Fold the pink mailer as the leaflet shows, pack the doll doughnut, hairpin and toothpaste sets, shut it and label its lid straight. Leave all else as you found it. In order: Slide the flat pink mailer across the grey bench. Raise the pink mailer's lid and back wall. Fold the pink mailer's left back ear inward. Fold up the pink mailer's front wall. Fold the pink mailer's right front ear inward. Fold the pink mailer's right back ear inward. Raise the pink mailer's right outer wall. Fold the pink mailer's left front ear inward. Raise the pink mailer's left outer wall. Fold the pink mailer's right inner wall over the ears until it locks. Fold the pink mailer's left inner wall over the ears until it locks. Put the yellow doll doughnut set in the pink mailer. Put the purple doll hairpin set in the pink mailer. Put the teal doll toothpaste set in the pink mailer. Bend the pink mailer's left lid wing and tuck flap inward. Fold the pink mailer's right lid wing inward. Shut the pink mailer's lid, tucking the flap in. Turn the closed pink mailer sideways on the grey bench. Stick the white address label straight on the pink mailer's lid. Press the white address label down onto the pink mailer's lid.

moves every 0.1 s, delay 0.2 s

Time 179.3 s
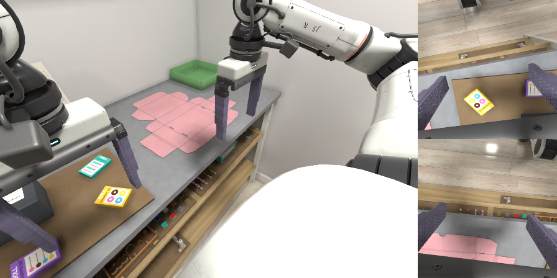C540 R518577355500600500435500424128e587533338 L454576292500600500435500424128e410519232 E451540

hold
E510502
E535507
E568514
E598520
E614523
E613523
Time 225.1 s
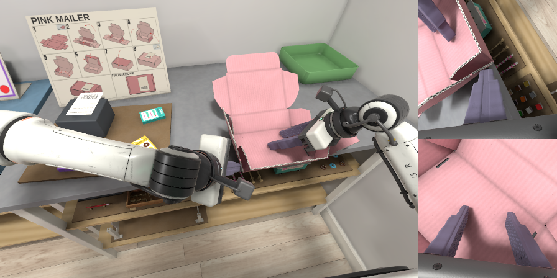C548 R553615350457579543570499571059e610594260 L516612321544574551485562423000e413546291 E491549

L486498482
L487481478498498501500e491484498
L491470481494495502500
L498463491488490504500
L506456503482484505500
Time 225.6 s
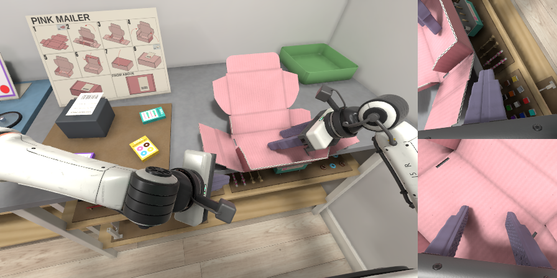C548 R552615350457579543570500571059e610594260 L509609312542576550487559420000e408543289 E491549

L513459517479481505540
L516471533479481504540
L517486544481482503540
L516499549484485502540
L514505549487487501540
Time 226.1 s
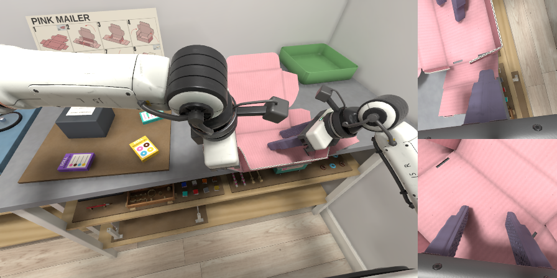C548 R552615350457579543570500571059e610594260 L515591324521593529514526405000e426530294 E491549

L511507543490489500540
L508506530494492500540
L504503515498496500540
L501501505501499500540
L500501502501500500538
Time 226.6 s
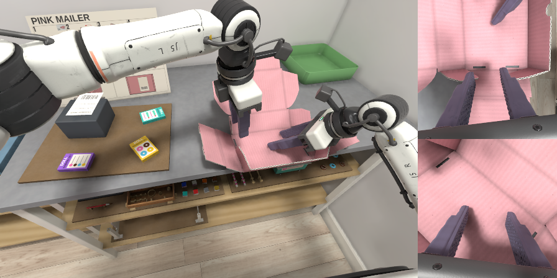C548 R552615350457579543570500571059e610594260 L520593343517597515530509405059e444532296 E491549

hold
hold
hold
L497506501499504500511
L494512500498507500500
L494513500497506499500
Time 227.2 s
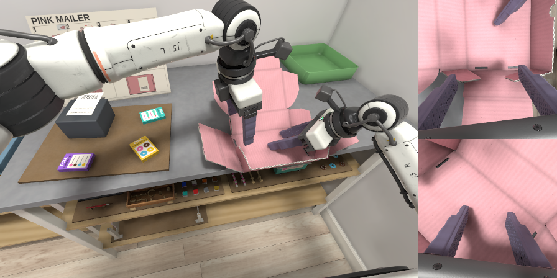C548 R552615350457579543570500571059e610594260 L520593343517597515529510405107e443533296 E491549

L496512501498504499480
L499510501499502500500
L502509500
L504508498500501501500
L505507498500501502470
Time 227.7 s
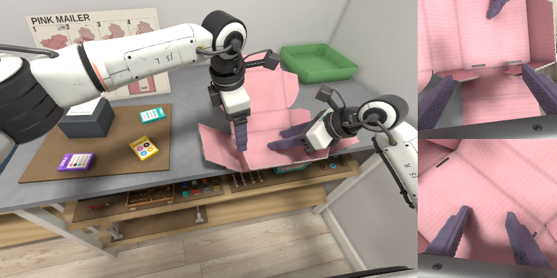C548 R552615350457579543570500571059e610594260 L518599343519598510522506403108e442536296 E491549

L505507498
L505505498499500502500
L505506498
L505507498499501501500
L503507498
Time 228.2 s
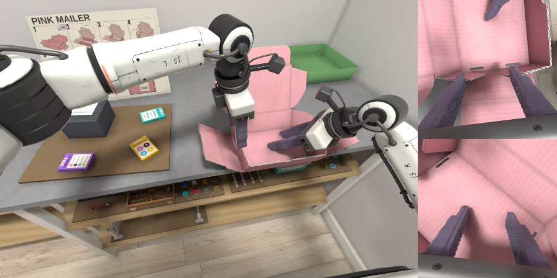C548 R553615350457579543570500571059e610594260 L520600342517598510521507402069e445536296 E491549

L503507498499500501500
hold
hold
R504494495498500499460 L501507498
R509476494500501501460e506495502
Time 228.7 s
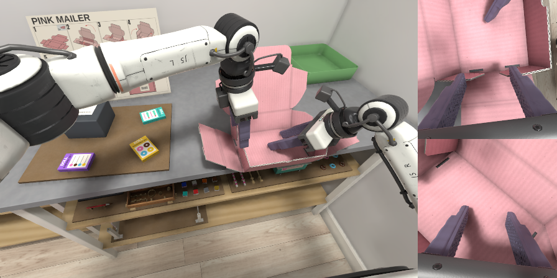C548 R552615350457579543570500571059e610594260 L521600342516598510520507402069e446536296 E491549

R518455497505505504460e509494497
R527449496506508507500e510493491
R539454500504514509500e509494489
R548464507501521509474e506496491
R555474512498525510500e504497496
